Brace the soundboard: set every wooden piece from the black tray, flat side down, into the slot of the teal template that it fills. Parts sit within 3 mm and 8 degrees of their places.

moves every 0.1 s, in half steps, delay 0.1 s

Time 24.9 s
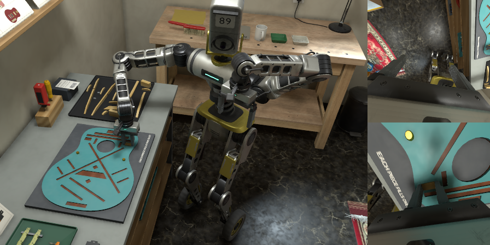C540 R439792556500600500401500516031e428718625 L549695489500600500423500564110e617652509

R500500500500500500510
R500500500498500501507
hold
hold
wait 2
R500492500
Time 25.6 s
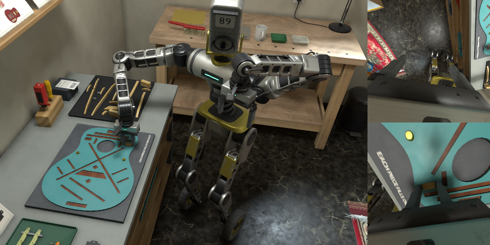C540 R439792556500600499401500516038e428718625 L549695489500600500423500564110e617652509

R500480504502500499500
R495468526
R490460551500502500488
R485466577
R484478590500502500500
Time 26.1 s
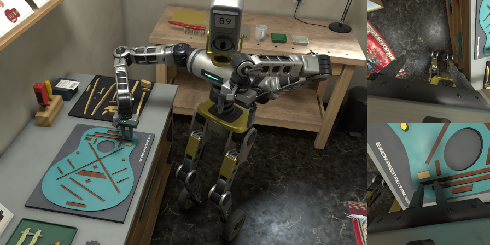C540 R437784567500600500401500517026e429714637 L549695489500600500423500564110e617652509

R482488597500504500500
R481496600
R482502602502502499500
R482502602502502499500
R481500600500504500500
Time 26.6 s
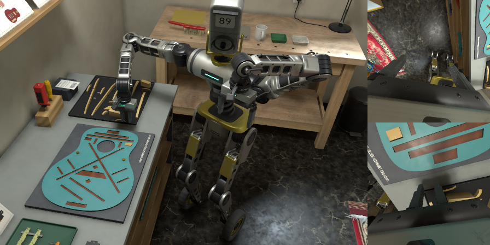C540 R432783594500600500402500519026e439708663 L549695489500600500423500564110e617652509

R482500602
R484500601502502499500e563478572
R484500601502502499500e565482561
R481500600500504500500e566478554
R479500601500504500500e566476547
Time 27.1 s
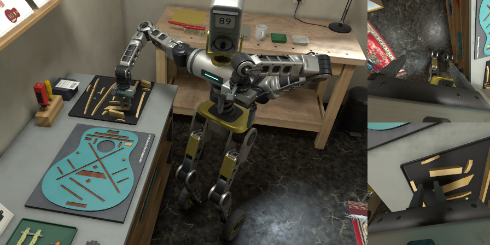C540 R427783622500600500403500522026e457701682 L549695489500600500423500564110e617652509

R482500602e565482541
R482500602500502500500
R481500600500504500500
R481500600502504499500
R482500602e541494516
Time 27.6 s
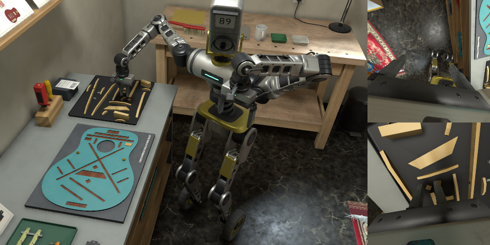C540 R422783650500600500403500525026e473696691 L549695489500600500423500564110e617652509

R482502602500502500500e536502514
R482506597500504500500
R483510588
R485518572
R491520555501502502500
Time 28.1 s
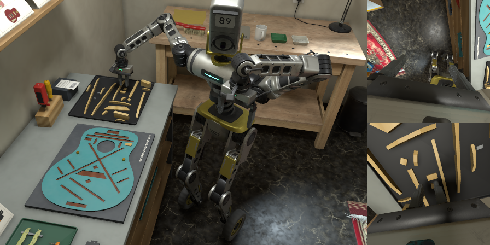C540 R418785675501600500404501527026e479697693 L549695489500600500423500564110e617652509

R494512528
R499504509
R500500500502500499500
hold
R500502500
